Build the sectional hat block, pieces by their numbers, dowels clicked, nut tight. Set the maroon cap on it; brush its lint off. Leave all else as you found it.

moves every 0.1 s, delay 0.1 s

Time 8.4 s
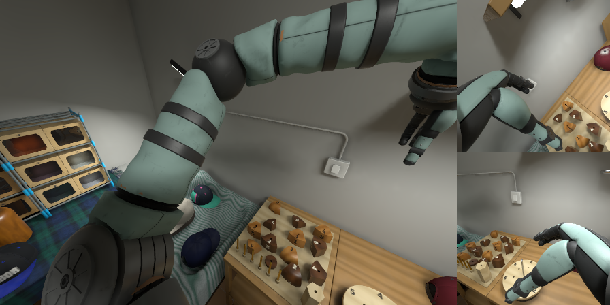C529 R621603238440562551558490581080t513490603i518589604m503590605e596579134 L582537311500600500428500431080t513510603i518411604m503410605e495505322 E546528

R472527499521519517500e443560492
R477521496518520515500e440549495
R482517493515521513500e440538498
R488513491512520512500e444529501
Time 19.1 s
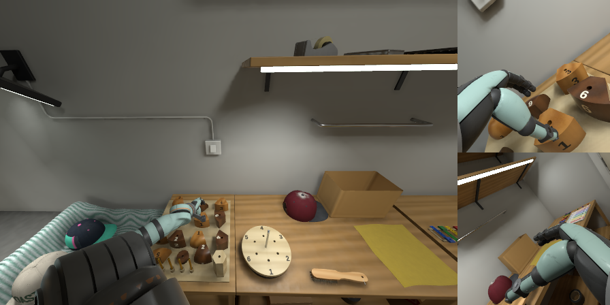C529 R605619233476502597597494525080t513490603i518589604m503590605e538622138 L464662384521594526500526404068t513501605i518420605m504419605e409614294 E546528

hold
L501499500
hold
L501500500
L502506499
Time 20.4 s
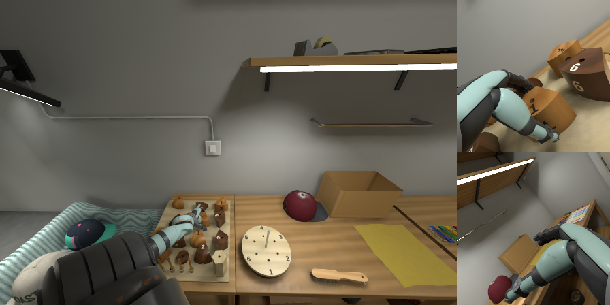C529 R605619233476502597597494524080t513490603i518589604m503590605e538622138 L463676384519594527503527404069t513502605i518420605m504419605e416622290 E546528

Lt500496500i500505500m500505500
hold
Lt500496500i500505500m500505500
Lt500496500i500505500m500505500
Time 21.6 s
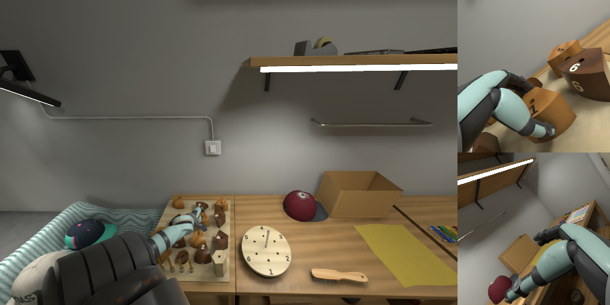C529 R605619233476502597597494524080t513490603i518589604m503590605e538622138 L463676384519594527503527404053t513495605i518429605m504428605e416622290 E546528

Lt501483499i500511499m500507499
Lm500506499
hold
Li499511499
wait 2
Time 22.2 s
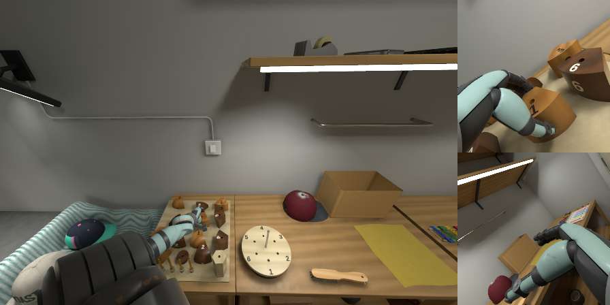C529 R605619233476502597597494524080t513490603i518589604m503590605e538622138 L463676384519594527503527404052t513495605i518430605m504429605e416622291 E546528

hold
L500499501
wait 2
L501486500
L501472500e488489502
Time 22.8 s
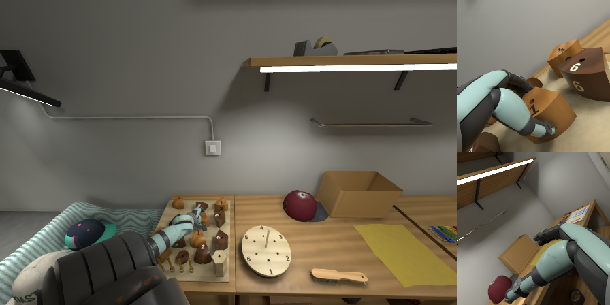C529 R605619233476502597597494524080t513490603i518589604m503590605e538622138 L463676384519594527503527404052t513495605i517430605m503429605e416622291 E546528

L502462499e485485504
L506456497499500500500e486485505
L522460486495500500500e495493507
L539466475492500501500e508504509
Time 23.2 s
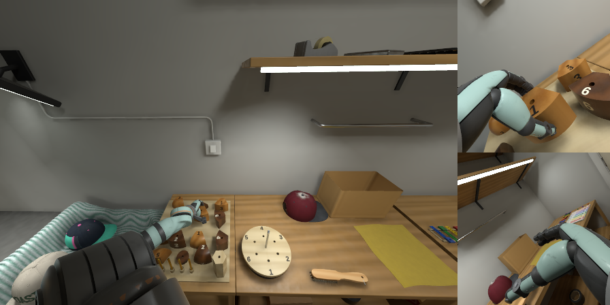C529 R605620233476502597597494525080t513490603i518589604m503590605e538622138 L464661384519594527503526404052t513495605i517430605m503430605e411616292 E546528

L549472469491500503500e520514511
L554477467491499503500e532521513
L557479469493499504500
L558479472495500505500
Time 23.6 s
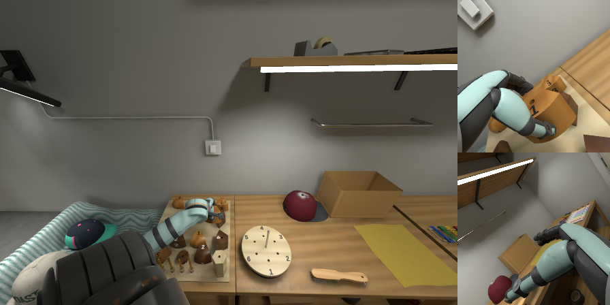C529 R605619233476502597597494524080t513490603i518589604m503590605e538622138 L484649370516598515504514401052t513495605i517430605m503430605e418621296 E546528

L559479473498500504500
L559479472501500503500e564521503
L557479468504500501500e560516497
L554479464506500499500e554512490
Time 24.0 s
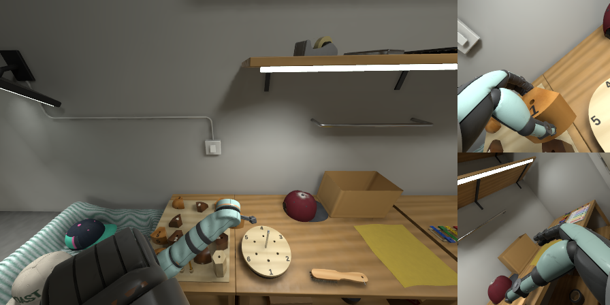C529 R605620233476502597597494524080t513490603i518589604m503590605e537622138 L508640358510599512503512401052t513495605i517430605m503430605e444633300 E546528

L550480460507500497500e546508485
L546486458508500495500e535505483
L537510462507500494500e512503487
L526536470505500495500e492503493
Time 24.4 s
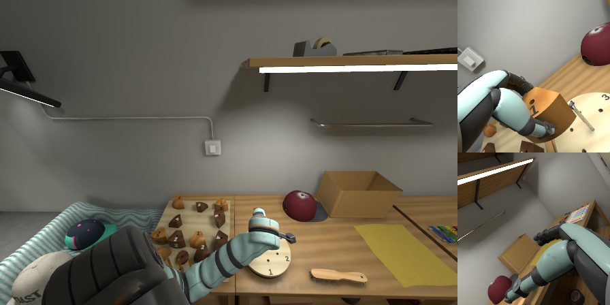C529 R605620233476502597597494524080t513490603i518589604m503590605e537622138 L531633341513596524505523403052t513495605i517430605m503430605e465637294 E546528

L513552483502501496500e481501501
L503558494500501498500e479499506
L499549500e485498506
L498535502e491498505
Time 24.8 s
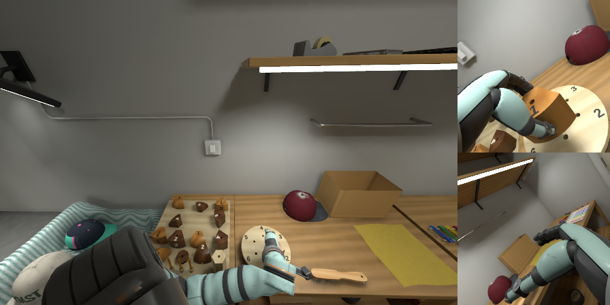C529 R605620233476502597597494524080t513490603i518589604m503590605e537622138 L539653332518594529506528404052t513495605i517430605m503430605e460637294 E546528

L498517501t500482498
L498504500
hold
hold
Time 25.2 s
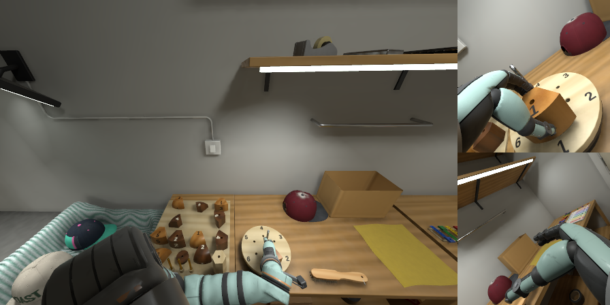C529 R605620233476502597597494524080t513490603i518589604m503590605e537622138 L539663332519594528506528404052t513495605i517430605m503429605e457636294 E546528

hold
hold
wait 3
L499492502499499500500
L498488504498499499500
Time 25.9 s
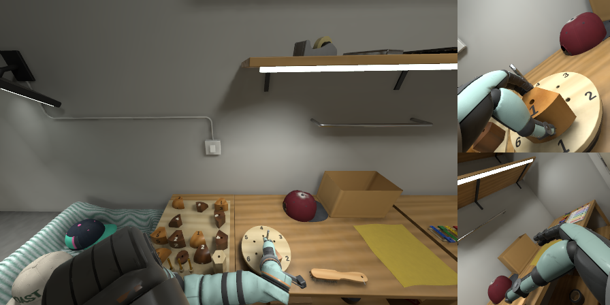C529 R605620233476502597597494524080t513490603i518589604m503590605e537622138 L539663332519594528505527404052t512495605i517430605m503429605e457636295 E546528

L499500503
L499513502
L499510502
hold
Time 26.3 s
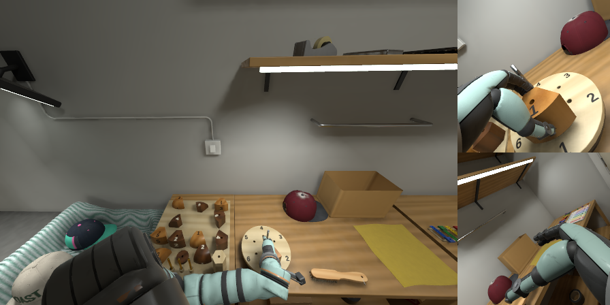C529 R605620233476502597597494524080t513490603i518589604m503590605e537622138 L538663333519595526507526404052t512495605i517430605m503429605e457636295 E546528

L500499500
hold
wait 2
L500501500
L500504500t501487500i500508500m500504500
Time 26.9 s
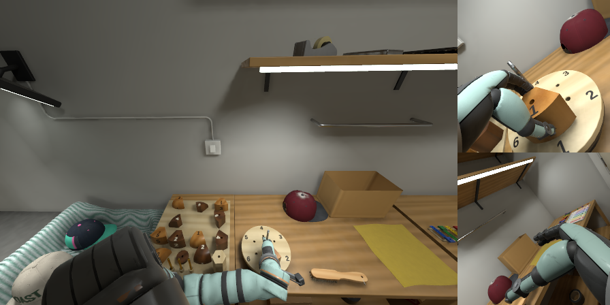C529 R605620233476502597597494524080t513490603i518589604m503590605e537622138 L538664333519594527507526404052t512495605i517430605m503429605e457636295 E546528

L500503500t500496500i500503500m500501500
Lt500501500i500499500m500499500
Lt500501500i500499500m500499500
Lt500502500i500498500m500498500
Lt500502500i500498500m500498500
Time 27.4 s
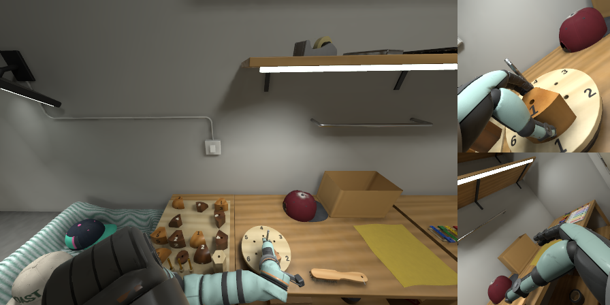C529 R605620233476502597597494524080t513490603i518589604m503590605e537622138 L539666333519594527507526404057t512497605i518428605m503427605e457636295 E546528

Lt500504500i500493500m500494500
Lt500503500i500494500m500495500
Lt500501500i500496500
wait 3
L500485501e501499502
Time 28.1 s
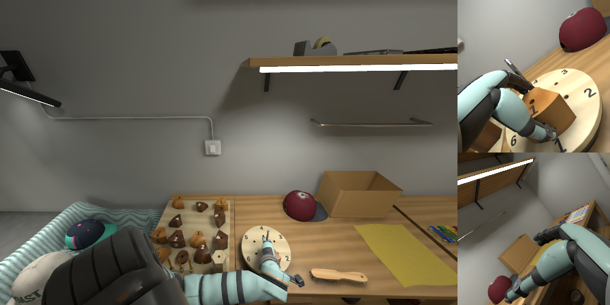C529 R605620233476502597597494524080t513490603i518589604m503590605e537622138 L539666333519594527507526404065t512500605i518422605m503422605e457636295 E546528

L500471501e504500501
L499462501e507501497
L497457501499500501500t500501500i500499500m500498500e509502494
L486460504498501502500e502501495
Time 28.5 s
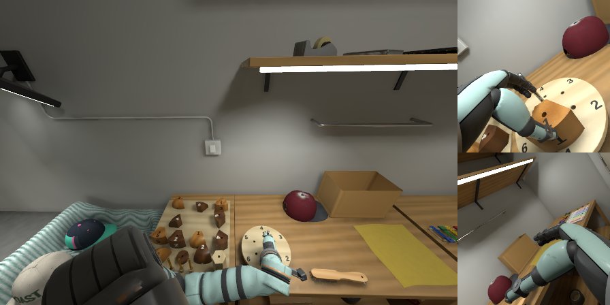C529 R605620233476502597597494524080t513490603i518589604m503590605e537622138 L538655334519595526506526404065t512500605i518422605m503422605e459637294 E546528

L471468509496503504500e488500499
L456485519493509504500e462493511
L445502529490516504500e432480525
L441509535488525501500
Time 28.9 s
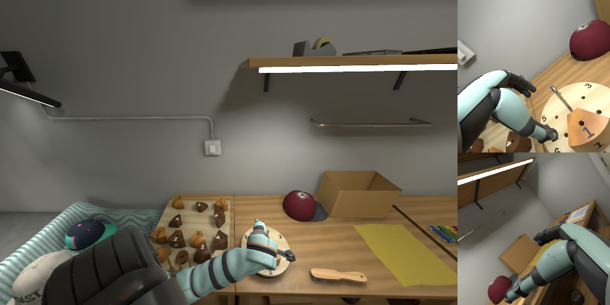C529 R605620233476502597597494525080t513490603i518589604m503590605e537622139 L526642338517597518498519402067t512501604i518421605m503421605e451636296 E546528

L443509537487532498500
L446507533488535495500
L451506527489536492500e438419517
L459505520492533492500e463424519
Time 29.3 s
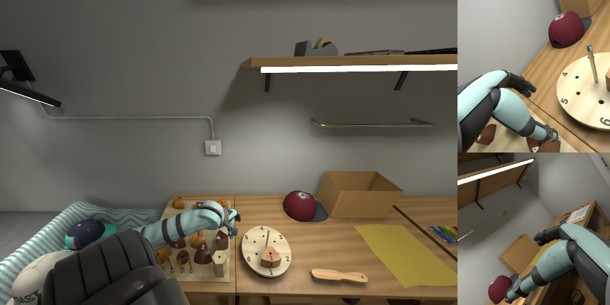C529 R605619233475502597597494525080t513490603i518589604m503590605e538622138 L502647351520598491454501411067t512501604i518421605m503420605e413609309 E546528

L465504518495528493500e483446516
L466506517496527494500e496492500
L464507514497532493500e506524493
L464507509498537491500
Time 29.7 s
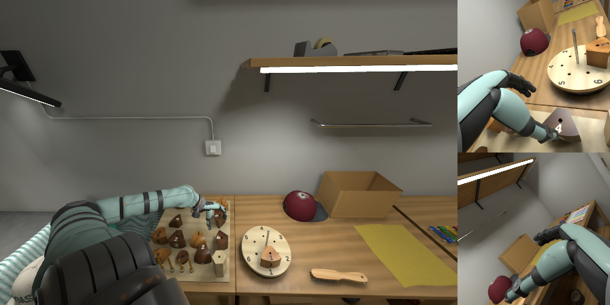C529 R605620233476502597597494525080t513490603i518589604m503590605e537622138 L484650359521594472419500442067t512501604i518421605m503420605e403589314 E546528

L465507505498539492500
L467508503500540494500
L470508502501540495500
L472508500502540497500
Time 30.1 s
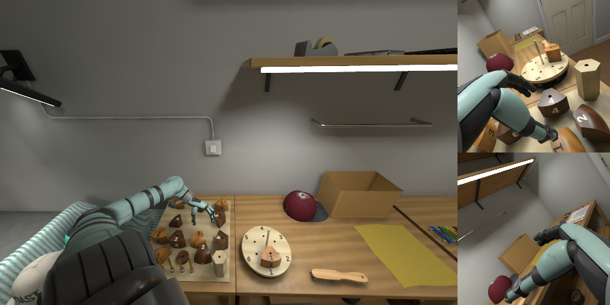C529 R605619233476502597597494524080t513490603i518589604m503590605e538622138 L469653362512591461401512495067t512501604i518421605m503420605e411596319 E546528

L473508498503540499500
L474507496504540500500
L476507495505540500500
L477508495506540501500
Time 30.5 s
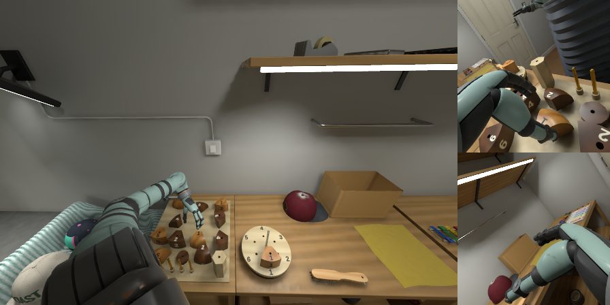C529 R605620233476502597597494524080t513490603i518589604m503590605e537622138 L455657362494593463416515552067t512501604i518421605m503420605e421597328 E546528

L478508494506540502500
L480507493506540502500
L481507492507539502500e492500495
L483509492506535502500e490500493
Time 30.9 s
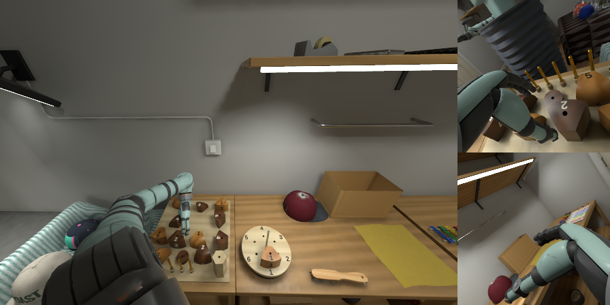C529 R605620233476502597597494524080t513490603i518589604m503590605e538622138 L445661361477595481461508592067t512501604i518421605m503420605e423597330 E546528

L488511494505527502500e494502494
L493510497503517502500e497502496
L497505498501508501500
hold
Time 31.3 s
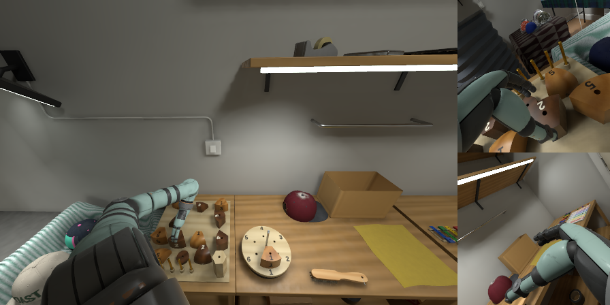C529 R605620233476502597597494524080t513490603i518589604m503590605e538622138 L439666359471596500502501600067t512501604i518421605m503420605e420597327 E546528

L501498500
hold
hold
hold
L501498498
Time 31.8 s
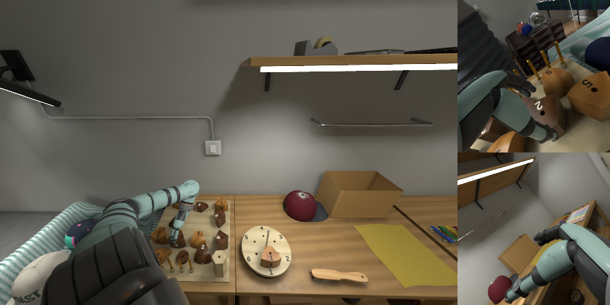C529 R605619233476502597597494525080t513490603i518589604m503590605e538622138 L438666359470596500504501600067t512501604i518421605m503420605e420597327 E546528

hold
hold
L501508499501500500500
L502517499501499500500
